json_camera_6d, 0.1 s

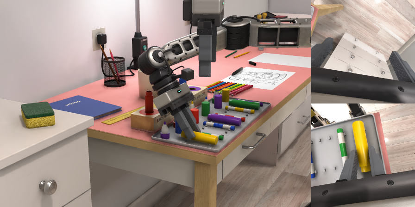R 94 72 1212, 49 87 -2, -51 26 -82, 22. L 96 -75 872, 1 95 30, -19 30 -94, 110. Base. Camera 1212, -1 -95 -30
{"right": {"position": [0.094, 0.072, 1.212], "rotation": [0.710, -0.413, -0.570, -0.505, 0.264, -0.822], "gripper": 0.022}, "left": {"position": [0.096, -0.075, 0.872], "rotation": [0.982, 0.044, -0.183, -0.188, 0.297, -0.936], "gripper": 0.110}, "base": [0.000, 0.000, 0.000]}

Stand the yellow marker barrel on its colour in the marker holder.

{"right": {"position": [0.092, 0.049, 1.207], "rotation": [0.766, -0.297, -0.569, -0.505, 0.269, -0.820], "gripper": 0.016}, "left": {"position": [0.096, -0.076, 0.872], "rotation": [0.982, 0.044, -0.183, -0.188, 0.296, -0.936], "gripper": 0.110}, "base": [0.000, 0.000, 0.000]}
